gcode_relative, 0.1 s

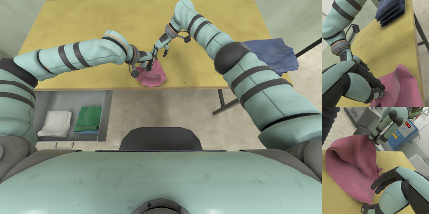R 574 3 855, -2 5 -100, -37 93 5, 33, tips 12 17 104, 17 62 105, 3 63 105. L 458 58 900, 2 -2 -100, -71 71 -3, 0, tips 11 -34 104, 18 -41 105, 3 -40 106. Base. Head 0 63. Camera 128 1 1322, 32 0 -95, 0 -100 0

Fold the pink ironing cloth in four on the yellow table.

T1 G91 G1 X-1.2 Y5.9 Z-7.0
